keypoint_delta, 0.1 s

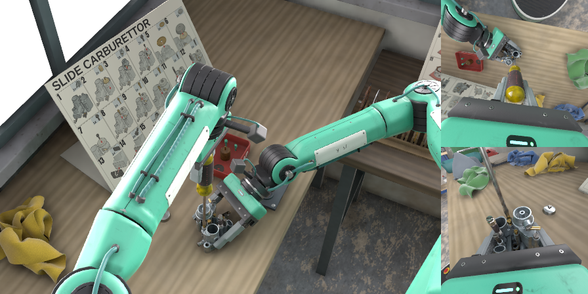R -32 1033 648, -73 47 -49, -55 0 83, 75. L -41 805 636, -8 100 4, -48 -1 -88, 31. Base. Camera 1053, -1 76 65, 100 1 0

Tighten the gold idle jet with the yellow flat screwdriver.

R500500500494500508505500492 L496501497516500538501500471 B500500500
